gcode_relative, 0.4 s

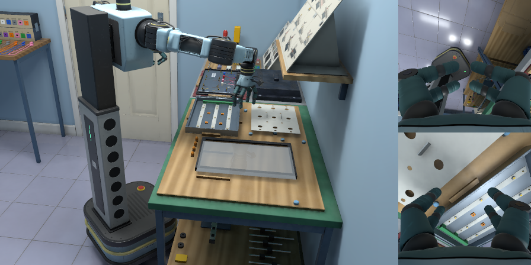R 442 -370 99, -7 -6 -100, -99 -13 8, 77, tips 19 -47 131, 19 46 131, -19 46 131, -19 -46 131. L 373 289 113, 0 0 -100, 86 -51 0, 15, tips 19 16 109, 19 -15 109, -19 -15 109, -19 16 109. Base. Camera -683 -1479 777, 54 70 -47, 79 -61 2

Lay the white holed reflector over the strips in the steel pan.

T1 G91 G1 X50.8 Y-61.5 Z-10.2 A-5.0 B-1.6 C-28.1 S77.5
T2 G91 G1 X0.0 Y0.0 Z0.0 A0.0 B0.0 C0.0 S14.9
